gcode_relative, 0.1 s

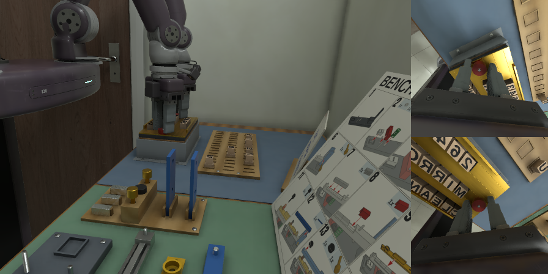R 345 76 86, 0 -2 -100, 81 -59 1, 32. L 346 253 83, 0 -1 -100, 81 -59 0, 32. Base. Camera 537 -627 292, -11 95 -30, 99 13 5

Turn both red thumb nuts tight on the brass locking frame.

T1 G91 G1 X0.5 Y-0.1 Z1.1 A0.0 B0.0 C0.0 S38.8
T2 G91 G1 X-0.1 Y0.8 Z1.8 A0.0 B0.0 C0.0 S40.0
